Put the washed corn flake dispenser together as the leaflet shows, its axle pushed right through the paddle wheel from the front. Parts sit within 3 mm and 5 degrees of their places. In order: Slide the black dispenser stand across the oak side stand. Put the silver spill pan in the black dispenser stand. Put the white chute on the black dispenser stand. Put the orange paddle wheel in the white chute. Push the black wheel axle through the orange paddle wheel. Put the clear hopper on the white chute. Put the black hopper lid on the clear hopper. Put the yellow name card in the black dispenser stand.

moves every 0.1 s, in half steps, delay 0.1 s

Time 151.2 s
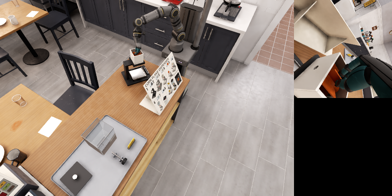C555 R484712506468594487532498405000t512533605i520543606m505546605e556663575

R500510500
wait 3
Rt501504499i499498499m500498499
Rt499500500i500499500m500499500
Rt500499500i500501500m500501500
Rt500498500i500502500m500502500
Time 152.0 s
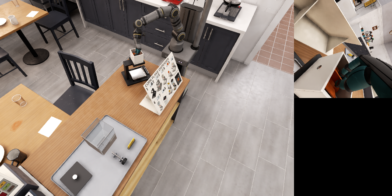C555 R485713506468594487532498405001t512532605i520545606m505546606e556663575

Rt500498500i500502500m500503500
Rt500498500i501507501m500503500
Rt501494500i501511500m500506500
Ri500510499m500504500
Rt501497500
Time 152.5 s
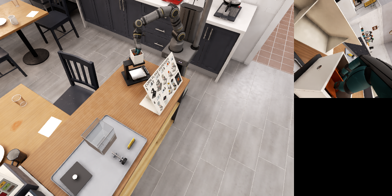C555 R485713506468594487532498405013t512526605i520550606m505552605e556663575

Ri500502499
hold
hold
R498488499
R498466499
R500448500
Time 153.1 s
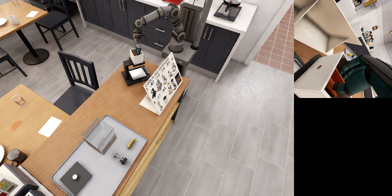C555 R484712506468594487532498405015t513525605i520553605m505552606e556663575

R500442500
R500452500
hold
hold
hold
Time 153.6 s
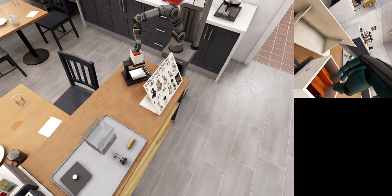C555 R485703506468594487532498405015t513525605i520553605m505552606e556663575

hold
R510496492501510498500t500496500i500505500m500505500
R521494483502520494500t500490500i500510500m500511500
R535490473502532489500t500485499i500515500m500515499
R542490465503538488500t500482499i500517500m500517499
R546488463502542487500i500513500m500513500
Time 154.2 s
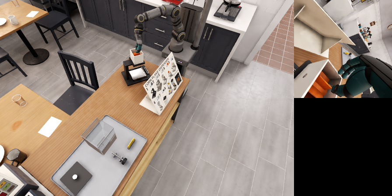C555 R488702503470595492520498402037t513515605i520564605m505565605e560661575

R547488461502544487500t500492500
R549488463500544486500
R549488463500546486500
R548488464497546486500
R546488463497544486500
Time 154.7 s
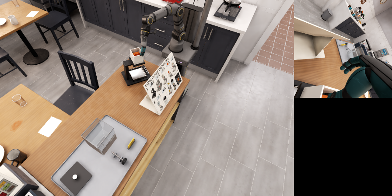C555 R499700495479598501487499401058t513504605i520574605m505575605e566660575

R546488463497544486500
R547488461495544485500
R548488464494544487500
R548488464493546488500
R548488464493546488500
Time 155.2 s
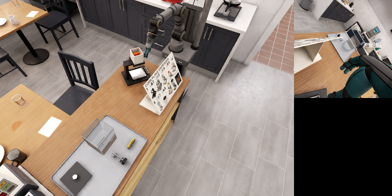C555 R509697487490599504456499410058t513504605i520574605m505575605e570659573

R548488464492546487500
R546488466492544487500
R545490468491542489500
R539492470491536492500
R530494477493528493500
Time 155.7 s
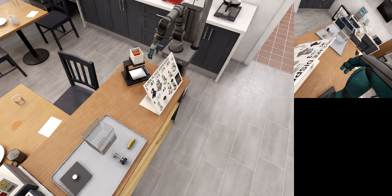C555 R520695480499600499429499430058t513504605i520574605m505575605e572660570

R518496488496518495500
hold
hold
hold
hold
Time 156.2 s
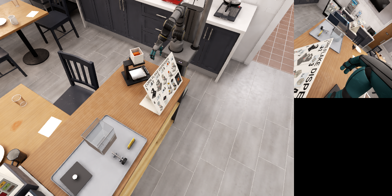C555 R523694478501600497422499437058t513504605i520574605m505575605e572660569

B500503500
B499511500
R501500498 B498523500
B497535500
B496546500
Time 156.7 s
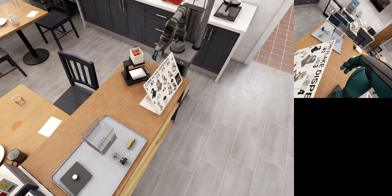C555 R531694474502600497422499437058t513504605i520574605m505575605e580660565

B495555500
B495561500
B494564500
B494565500
B494564500
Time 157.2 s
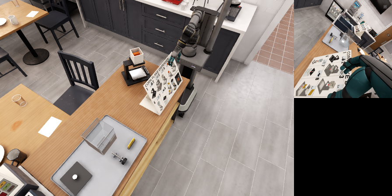C555 R560694459501600497422499437058t513504605i520574605m505575605e609660550

B495560500
B496553501
B496544501
B497534500
B498523500
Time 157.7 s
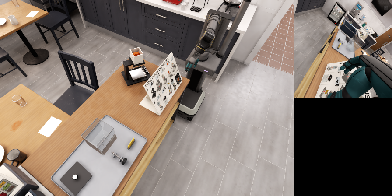C555 R584694446501600497422499437058t513504605i520574605m505575605e632660538

B499511500
B500504497
B500504491
B500509484
B500514477
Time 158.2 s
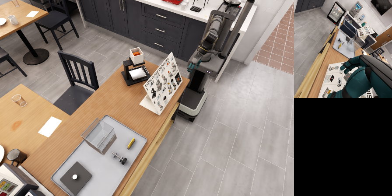C555 R584694446501600497421499439058t513504605i520574605m505575605e635660536

B501518471
B501522464
B501525458
B501529452
B501533446
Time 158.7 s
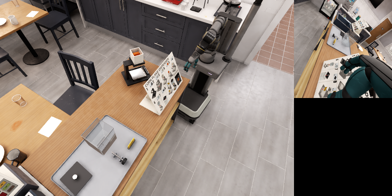C555 R578694449501600497413499451058t513504605i520574605m505575605e641660531

B502536441
B502539436
B503542431
B503544427
B503546424
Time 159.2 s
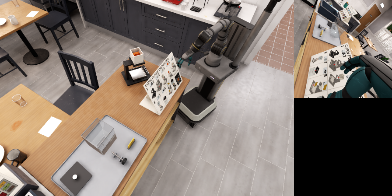C555 R568694457500600497404499473058t513504605i520574605m505575605e649660521

B503548421
B504550418
B504551416
B504552415
B504552414
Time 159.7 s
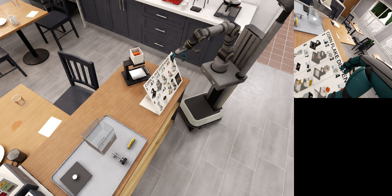C555 R558694470499600497400499504058t513504605i520574605m505575605e654660507

B504552414
R497500501 B504552414
B504552415
B504551417
B504549419
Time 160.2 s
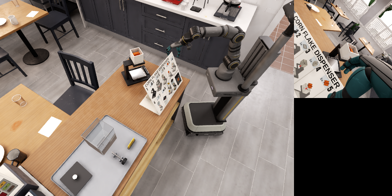C555 R553694485498600497406499535058t513504605i520574605m505575605e656660490

B504548421
B503546424
B503544428
B503541432
B502539436
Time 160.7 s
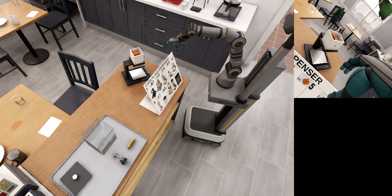C555 R552694500497600498419499559058t513504605i520574605m505575605e652660477

B502536441
B502532447
B501528453
B501525458
B501522464
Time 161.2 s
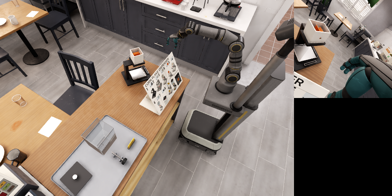C555 R554694510497600498432499573058t513504605i520574605m505575605e648660468

B500518471
B500513479
B500509486
B500505492
B500503497
